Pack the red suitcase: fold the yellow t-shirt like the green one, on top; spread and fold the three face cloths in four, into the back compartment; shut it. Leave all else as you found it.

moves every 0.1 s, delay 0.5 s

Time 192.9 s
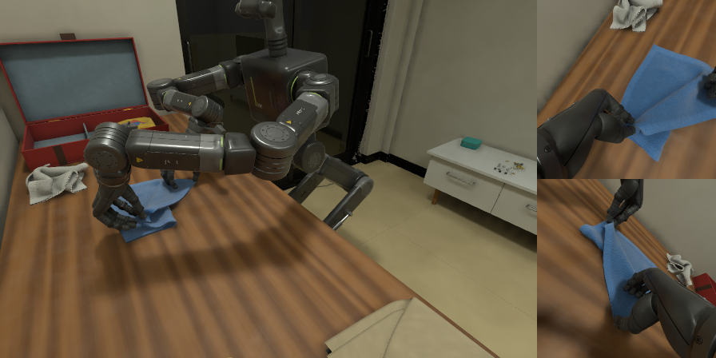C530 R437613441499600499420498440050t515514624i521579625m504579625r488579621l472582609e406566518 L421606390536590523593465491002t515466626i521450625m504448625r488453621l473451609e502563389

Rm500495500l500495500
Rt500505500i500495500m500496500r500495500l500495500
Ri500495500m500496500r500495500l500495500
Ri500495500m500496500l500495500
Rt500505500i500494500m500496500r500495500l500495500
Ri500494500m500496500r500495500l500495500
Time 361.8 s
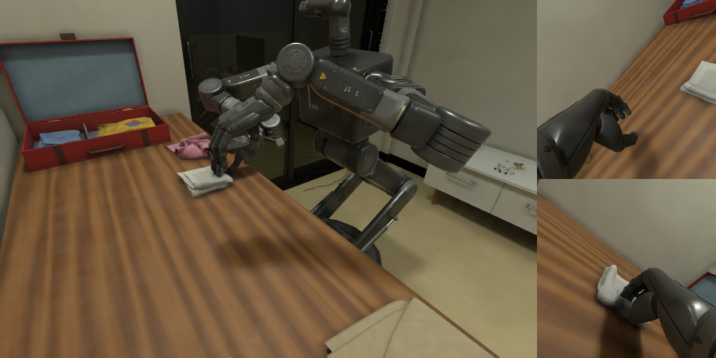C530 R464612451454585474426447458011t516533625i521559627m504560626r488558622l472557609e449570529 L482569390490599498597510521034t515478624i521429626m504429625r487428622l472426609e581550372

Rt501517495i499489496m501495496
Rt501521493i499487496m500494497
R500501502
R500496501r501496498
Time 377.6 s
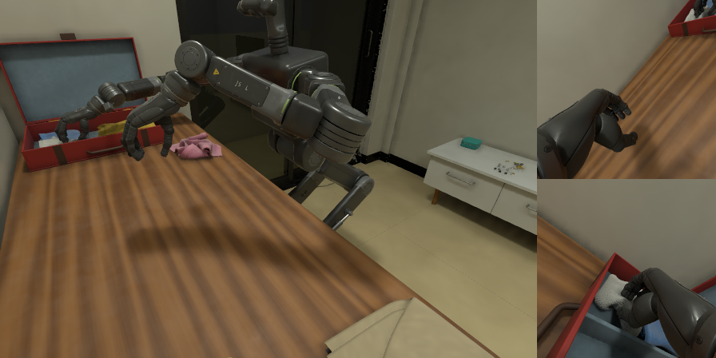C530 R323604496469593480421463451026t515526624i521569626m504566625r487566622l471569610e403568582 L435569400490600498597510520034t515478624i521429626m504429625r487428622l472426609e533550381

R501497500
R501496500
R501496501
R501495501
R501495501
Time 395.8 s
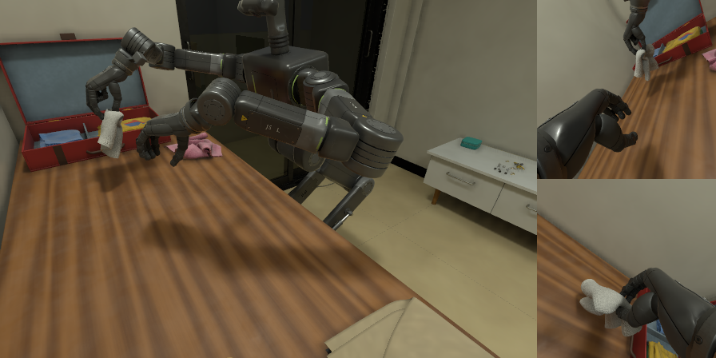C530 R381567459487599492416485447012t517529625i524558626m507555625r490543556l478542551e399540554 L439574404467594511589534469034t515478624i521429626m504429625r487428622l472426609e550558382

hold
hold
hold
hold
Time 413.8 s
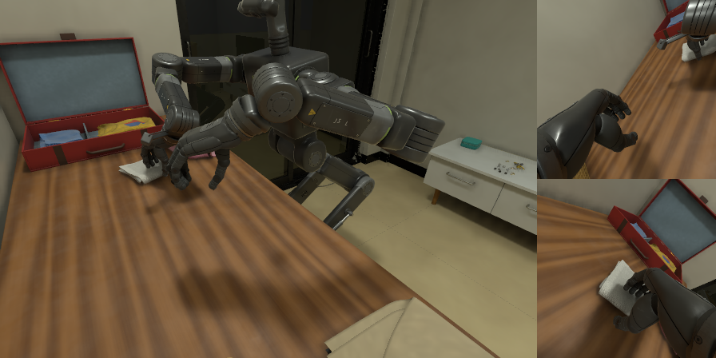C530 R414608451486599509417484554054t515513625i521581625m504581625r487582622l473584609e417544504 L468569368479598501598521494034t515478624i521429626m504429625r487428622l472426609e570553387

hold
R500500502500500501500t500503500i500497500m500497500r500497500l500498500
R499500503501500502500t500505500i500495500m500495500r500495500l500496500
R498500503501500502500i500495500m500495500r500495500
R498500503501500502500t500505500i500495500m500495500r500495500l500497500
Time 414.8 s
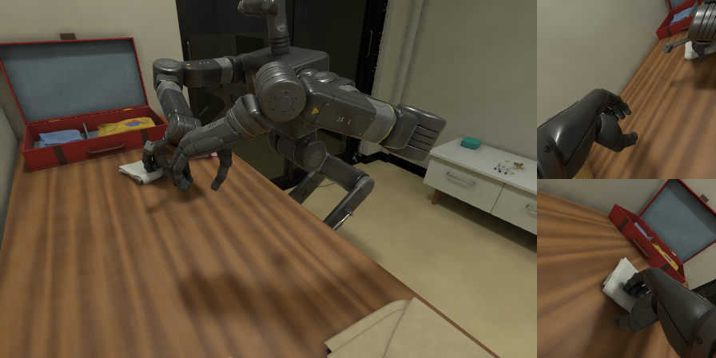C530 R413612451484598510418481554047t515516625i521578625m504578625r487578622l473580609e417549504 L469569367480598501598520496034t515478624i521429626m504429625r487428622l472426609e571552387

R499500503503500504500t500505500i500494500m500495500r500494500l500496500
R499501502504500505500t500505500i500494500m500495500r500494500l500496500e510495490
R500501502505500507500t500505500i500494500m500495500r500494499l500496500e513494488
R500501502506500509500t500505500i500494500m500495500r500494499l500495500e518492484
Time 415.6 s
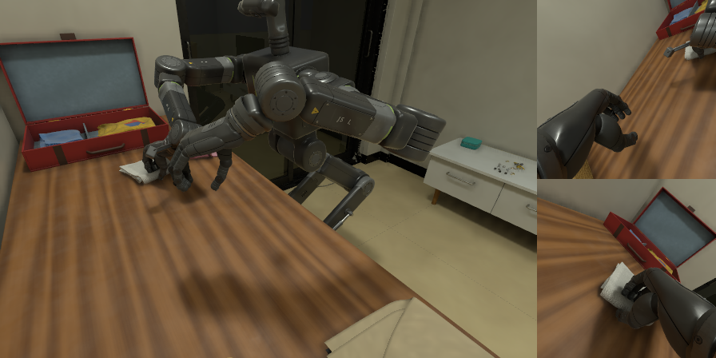C530 R411612452475595517420470552026t515526625i521567626m504567625r487565622l473572609e420546500 L469569367480598501598520496034t515478624i521429626m504429625r487428622l472426609e571552387

Rt499505500i500491499m500494500r500494500l500494500
Ri500490498m500493499r500494500l500494500
Rt500502499i500496499m500492499r501493499l500494500
R500501502m500492499r501494499l500494500
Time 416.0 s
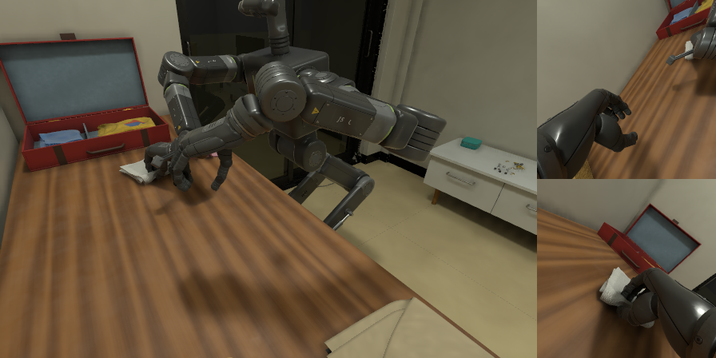C530 R411612453462589525425455549014t516532625i521561626m504562626r487559622l472566610e428543494 L469569367480598501598520496034t515478624i521429626m504429625r487428622l472426609e571552387

Rt499505498i499496498m501496498l500494500
Rt500512497i499491497m501496497l500494500
Rt501518495i499488496m501495496
Rt501522493i499486495
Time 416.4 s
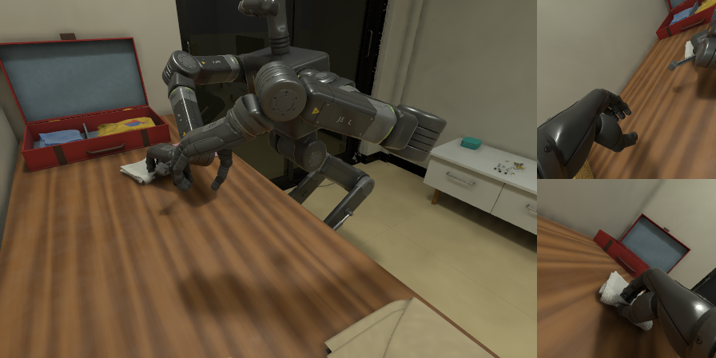C530 R410611453456585529429447547009t516533626i521557627m504557627r487553622l472559610e432542491 L469569367480598501598520496034t515478624i521429626m504429625r487428622l472426609e571552387

Rm500493497
hold
hold
R499494503499500499500m501493497
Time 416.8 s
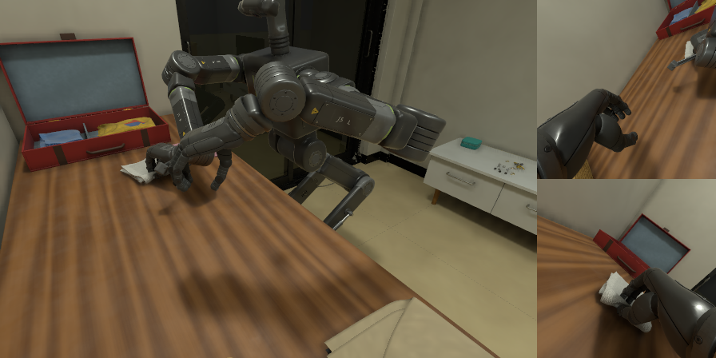C530 R410611453456585529429447547008t516532625i521557626m504555627r488549622l472551610e432542491 L469569367480598501598520496034t515478624i521429626m504429625r487428622l472426609e571552387

R497485504499500498500
R493473507498499496500
R490463509496498495500
R486458511495497493500e479469527
R484457512495496492500e476474532
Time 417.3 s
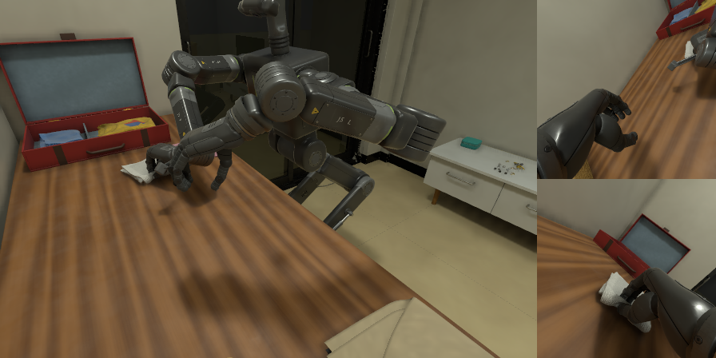C530 R410611453456585529429447547006t516535625i521556627m503555626r488549622l472549610e432542491 L469569367480598501598520496034t515478624i521429626m504429625r487428622l472426609e571552387

R482459513496494492500e476476536
R480460515496493492500e483470536 Le500500500
R478462515497491494500e489467535
R477463514498488496500e492467537
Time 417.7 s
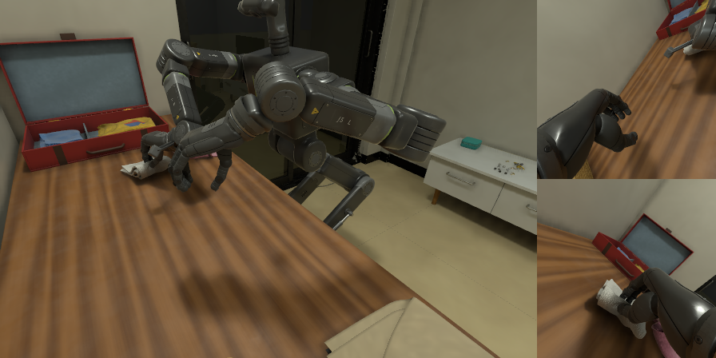C530 R407601455460588525425453547006t516535625i521556626m504555626r488548622l472549610e428535496 L469569367480598501598520496034t515478624i521429626m504429625r487428622l472426609e571552387

R475466514499486498500
R473466514499485499500
R471468513499485499500
R469470513500485498500
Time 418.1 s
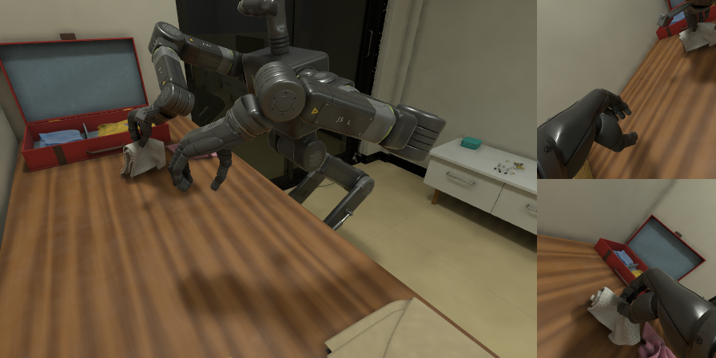C530 R401587459468593518418463544006t516534625i521555626m504555626r488548622l472549610e419523510 L469569367480598501598520496034t515478624i521429626m504429625r487428622l472426609e571552387

R467474514500485498500
R465476515499484499500
R463482517499483500500
R461485518499484501500
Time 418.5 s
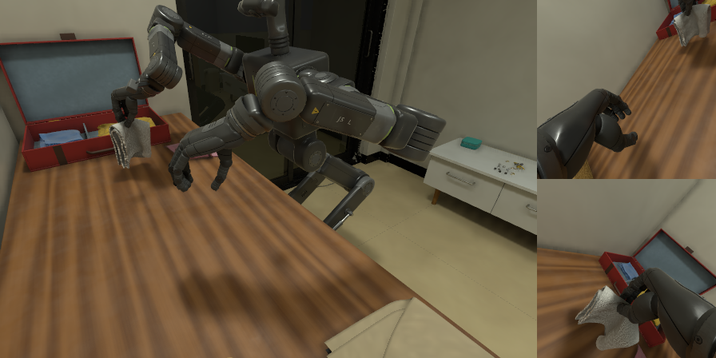C530 R390572464469595509409468527005t517534625i521555626m504554626r488548622l472549610e415512526 L469569367480598501598520496034t515478624i521429626m504429625r487428622l472426609e571552387

R460489519500484501500
R461491518500485502500
R460492518499485502500
R460494518499486502500
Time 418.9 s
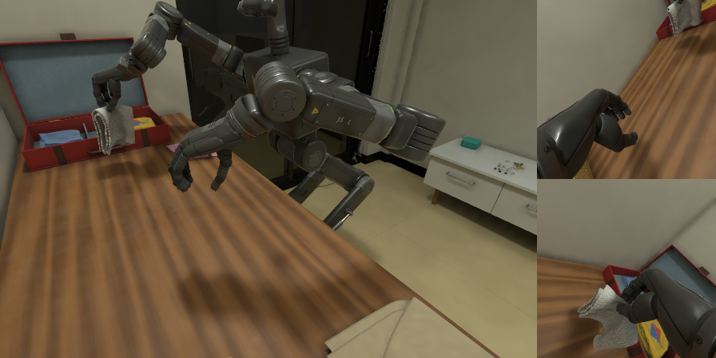C530 R377562469470595502405470507005t518534625i521555626m504554626r488548622l472549610e411509542 L469569367480598501598520496034t515478624i521429626m504429625r487428622l472426609e571552387

R460494518499486502500e497513528
R460495517499485502500e498512524
R460496516499486502500
R458499517499488502500
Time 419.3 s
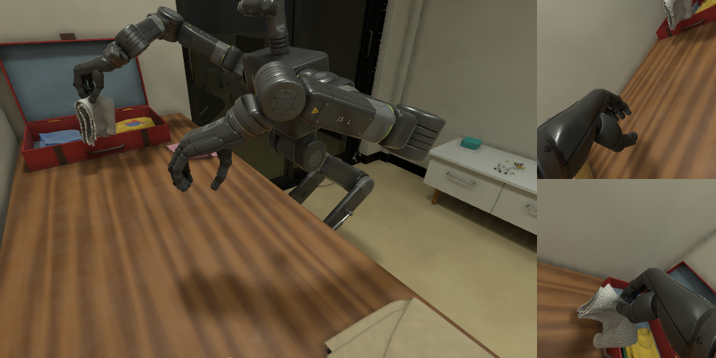C530 R361558475469595496406468486005t519535625i521556626m504554626r488547622l472549610e408513559 L469569367480598501598520496034t515478624i521429626m504429625r487428622l472426609e571552387

R459502515499490502500
R459504514499491502500
R459507513499492503500
R459509513498493503500e493515494
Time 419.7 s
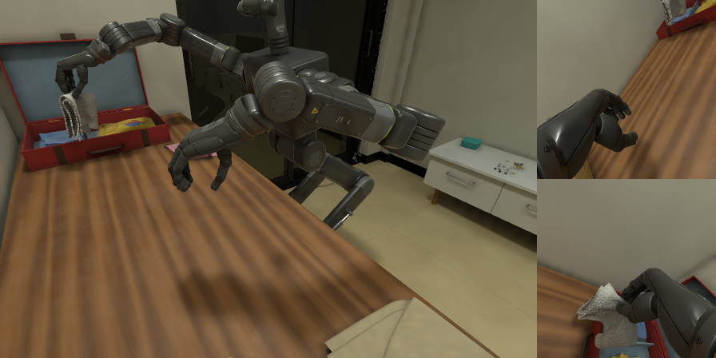C530 R345556481468594489411466468005t519535625i521556626m504554626r488547622l472549610e406518570 L469569367480598501598520496034t515478624i521429626m504429625r487428622l472426609e571552387

R465509510498494503500e494512492
R474506507499496502500
R487503504500497501500
R495501503
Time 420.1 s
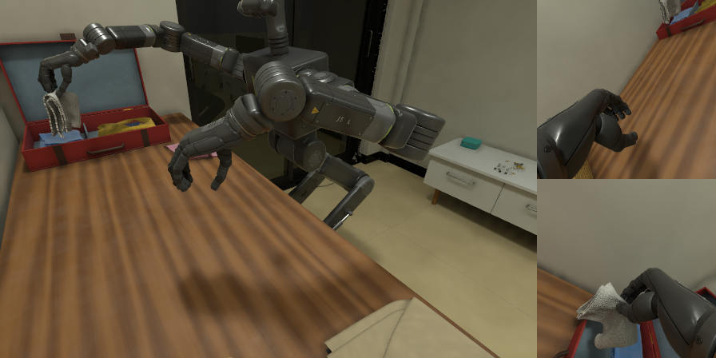C530 R328558487468593483417464457005t520535625i521556626m504554626r488547622l472549610e404524574 L469569367480598501598520496034t515478624i521429626m504429625r487428622l472426609e571552387

hold
hold
hold
hold
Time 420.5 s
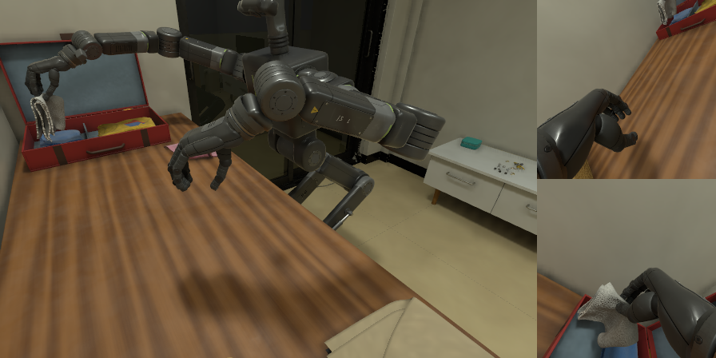C530 R315561490467592480422461451005t520535625i521556626m504553626r488547622l472549610e402529572 L469569367480598501598520496034t515478624i521429626m504429625r487428622l472426609e571552387

hold
R502499500
hold
hold
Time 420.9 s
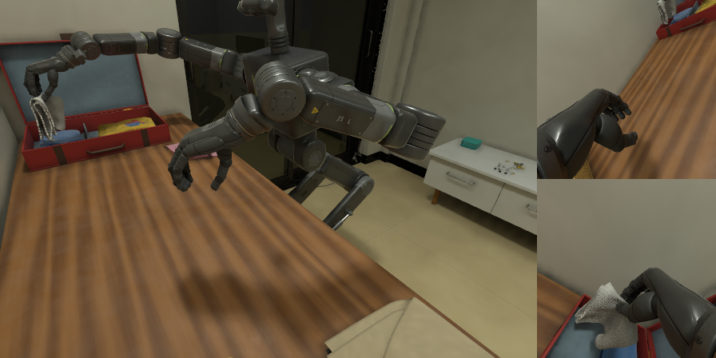C530 R315561490467592479422461451005t520535625i521556626m504553626r488547622l472549610e402530571 L469569367480598501598520496034t515478624i521429626m504429625r487428622l472426609e571552387

hold
hold
hold
hold
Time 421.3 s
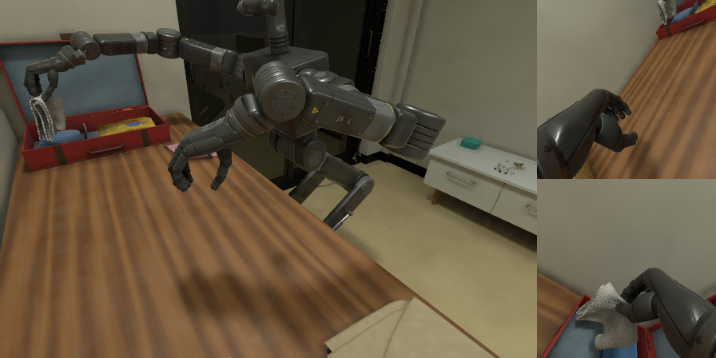C530 R315561490467592479422461451005t520535625i521556626m504553626r488547622l472549610e402530571 L469569367480598501598520496034t515478624i521429626m504429625r487428622l472426609e571552387

hold
hold
hold
hold
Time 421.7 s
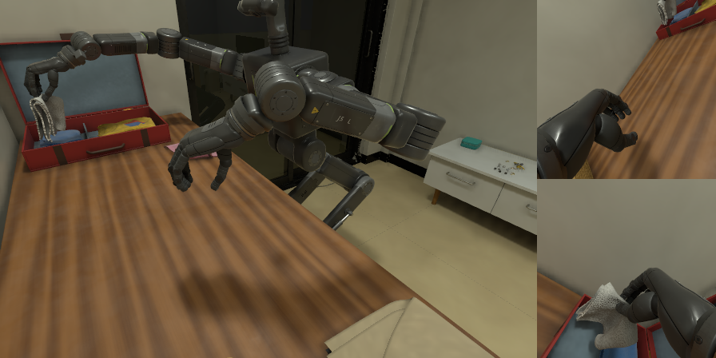C530 R315561490467592480422461451005t520535625i521556626m504553626r488547622l472549610e402530571 L469569367480598501598520496034t515478624i521429626m504429625r487428622l472426609e571552387

hold
hold
hold
hold
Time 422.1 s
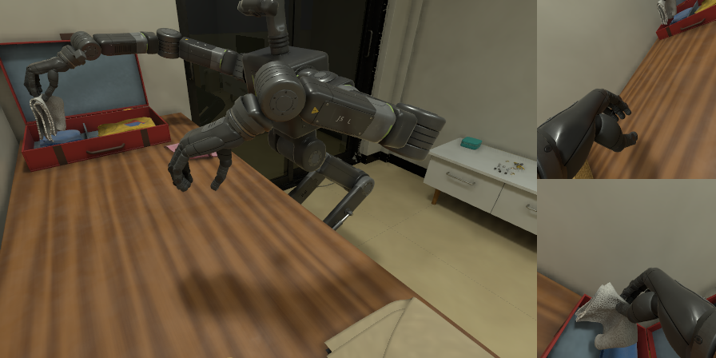C530 R315561490467592480422461451005t520535625i521556626m504553626r488547622l472549610e402530571 L469569367480598501598520496034t515478624i521429626m504429625r487428622l472426609e571552387

hold
hold
hold
hold
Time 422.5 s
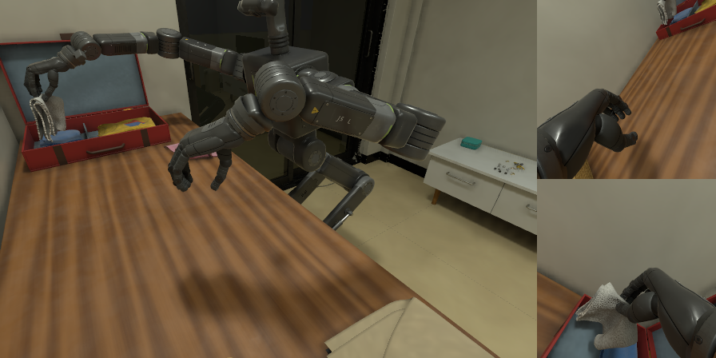C530 R315562490467592480422461451005t520535625i521556626m504553626r488547622l472549610e402530571 L469569367480598501598520496034t515478624i521429626m504429625r487428622l472426609e571552387

hold
R498500502498498503500
R495502503496496505500
R492507505494495508500
R491509504492493509500
R491513504491492511500
R491514504491492511500
R492517503491492511500
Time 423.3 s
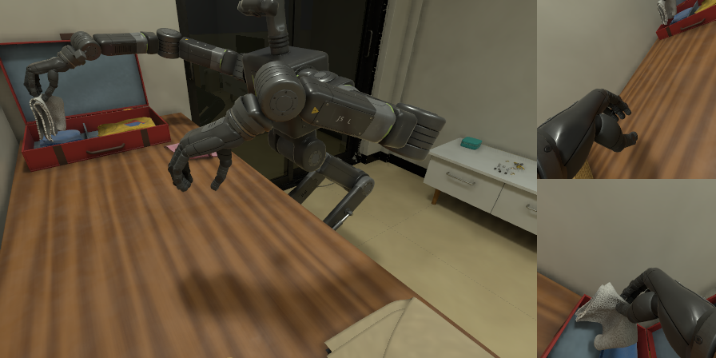C530 R315561490466592479423460450004t520535625i521556626m504553626r488547622l472549610e402530571 L469569367480598501598520496034t515478624i521429626m504429625r487428622l472426609e571552387

R493517502491492510500
R495515500493494509500e498529502
R496512501494495507500e499542503
R498510500495496505500e500551500
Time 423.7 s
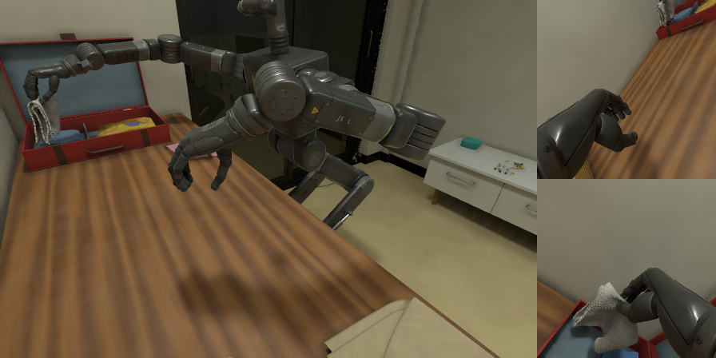C530 R311565491458585467433447449004t520536625i521556627m504554626r488547622l472549610e401536576 L469569367480598501598520496034t515478624i521429626m504429625r487428622l472426609e571552387

R498511503495496505500e502554498
R498512502495496506500e505555492
R497516503494496507500e507555485
R497516502493496507500e509550480
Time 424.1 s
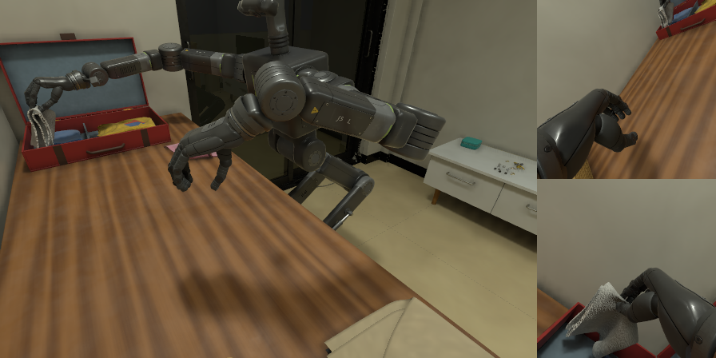C530 R307571490451574454446433449004t520536625i521557627m504554626r488547622l472549610e401545578 L469569367480598501598520496034t515478624i521429626m504429625r487428622l472426609e571552387

R497514503494497506500e508539481
R498512502495497504500
R499505501
hold
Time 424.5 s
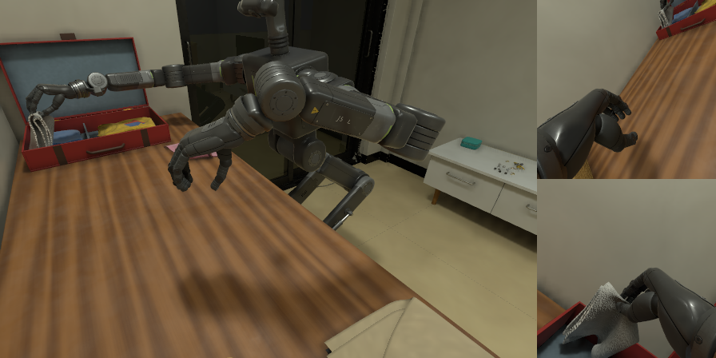C530 R306575490450568447452427451004t520537625i521557627m504554626r488547622l472549610e401565577 L469569367480598501598520496034t515478624i521429626m504429625r487428622l472426609e571552387

hold
R501498502500500501500
hold
hold
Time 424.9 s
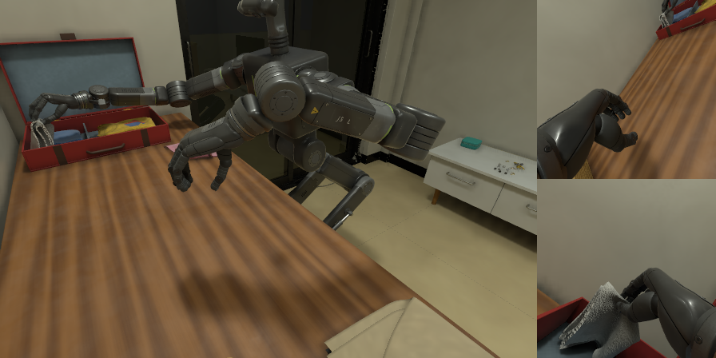C530 R304583491448559439461420455004t521537624i521558627m504554626r488547622l472549610e404581570 L469569367480598501598520496034t515478624i521429626m504429625r487428622l472426609e571552387

hold
hold
hold
hold
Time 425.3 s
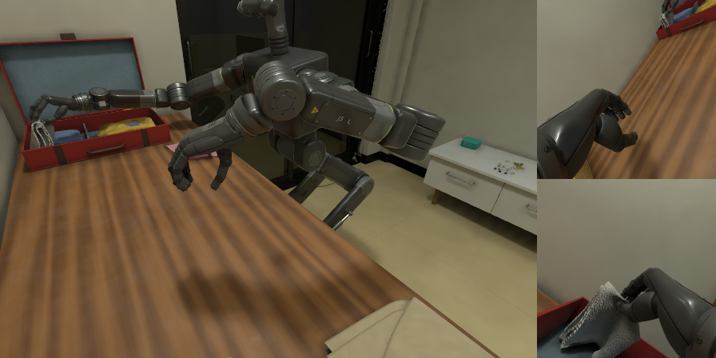C530 R304583491447558438462419456004t521537624i521558627m504554626r488547622l472549610e404582570 L469569367480598501598520496034t515478624i521429626m504429625r487428622l472426609e571552387

hold
hold
hold
hold
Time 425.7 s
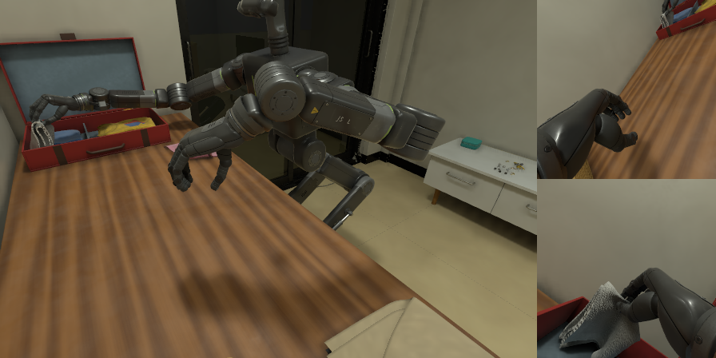C530 R304583491447558438462419456004t521537624i521558627m504554626r488547622l472549610e404583569 L469569367480598501598520496034t515478624i521429626m504429625r487428622l472426609e571552387

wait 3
Re501505495
Re503509491
R501499500e504512488
Re504511488
Re504511487
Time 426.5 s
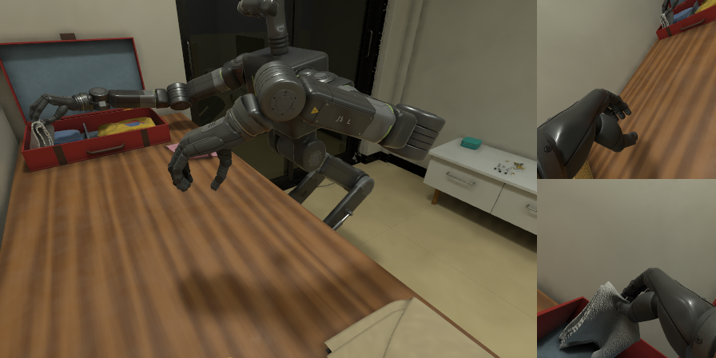C530 R304583491447558438462419456004t521537624i521558627m504554626r488547622l472549610e404582569 L469569367480598501598520496034t515478624i521429626m504429625r487428622l472426609e571552387

R503499502500501500500
R506500503501502499500
R510501505503504498500e503501519
R514502505504505497500
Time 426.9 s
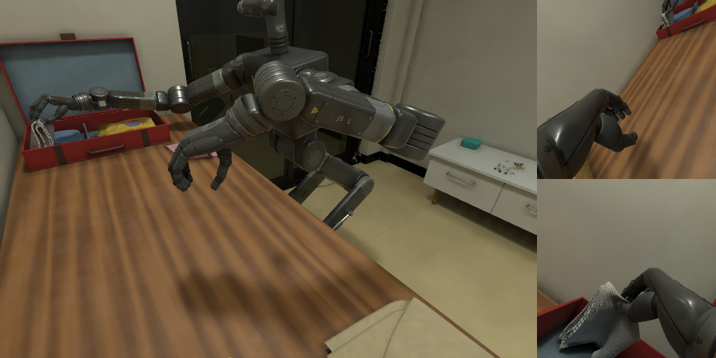C530 R304583491447558438462419456004t521537624i521558627m504554626r488547622l472549610e405585567 L469569367480598501598520496034t515478624i521429626m504429625r487428622l472426609e571552387

R517505505504506496500
R517506505504505496500e505497525
R517506505503505496500
R516506504503505496500
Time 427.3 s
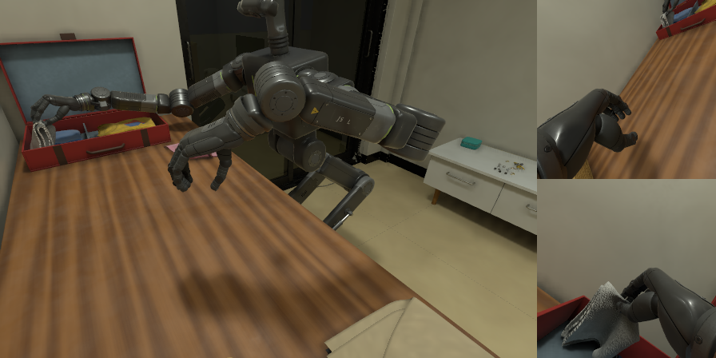C530 R305583492447560440461420455004t521537624i521558627m504554626r488547622l472549610e407588566 L469569367480598501598520496034t515478624i521429626m504429625r487428622l472426609e571552387

R516507504503506496500
R515508504503506496500
R514509504503506496500
R513510504503506496500
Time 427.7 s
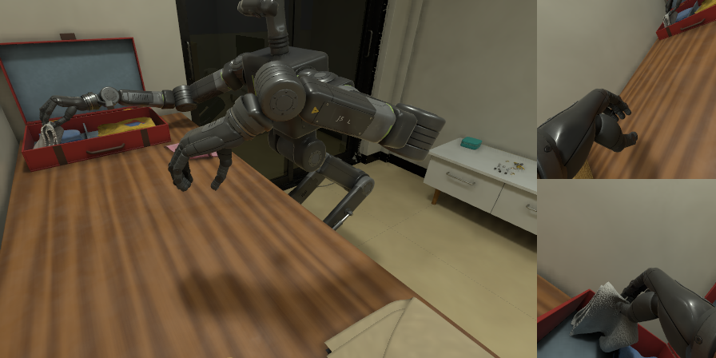C530 R311586493446565447454424454004t520537625i521557627m504554626r488547622l472549610e408587577 L469569367480598501598520496034t515478624i521429626m504429625r487428622l472426609e571552387

R512511503504507495500
R511512503504507495500
R509513502504506494500
R506514501505505493500
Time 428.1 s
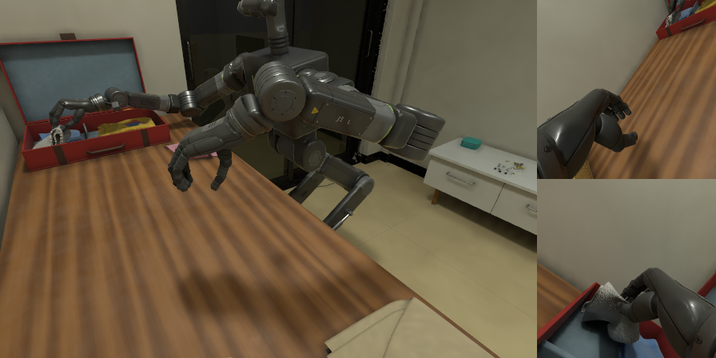C530 R317590495446570454446429455004t520536625i521557627m504554626r488547622l472549610e412593578 L469569367480598501598520496034t515478624i521429626m504429625r487428622l472426609e571552387

R502514500506504492500
R498513498506502492500
R496511498505500492500
R496507497504500493500
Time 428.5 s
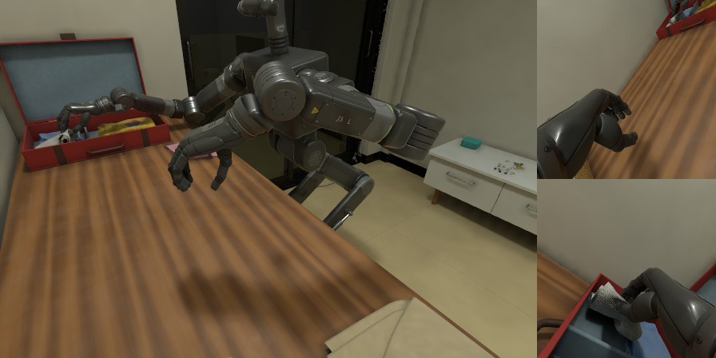C530 R322594496447576463437435457004t520536625i521557627m504554626r488547622l472549610e416599576 L469569367480598501598520496034t515478624i521429626m504429625r487428622l472426609e571552387

R497503499
hold
L501498501
R500499501
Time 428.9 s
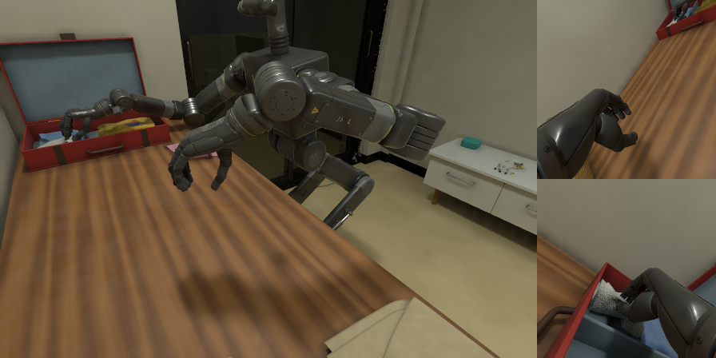C530 R323600497452583471430444456004t520536625i521557627m504554626r488547622l472549610e415600573 L469569367480598501598520496034t515478624i521429626m504429625r487428622l472426609e571552387

hold
hold
Re495489509
Re491479517
R500498502e489474521
